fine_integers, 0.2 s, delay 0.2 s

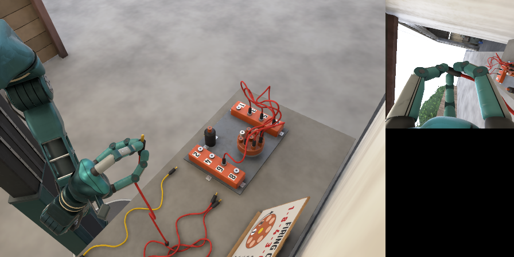R 393 -307 665, 89 42 18, 1 38 -93, 14, tips 0 -12 153, 15 9 153, -15 9 152. Base. Camera 493 -705 1180, 4 64 -77, 99 -15 -8
39263,-30726,66461,-10565,9546,-6499,1440,0,-1219,15272,1496,864,15256,-1475,852,15218,0,0,0

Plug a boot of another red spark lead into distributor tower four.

39258,-30723,66474,-10566,9550,-6497,0,0,-1196,15264,267,347,14699,-299,194,14586,-1,0,2
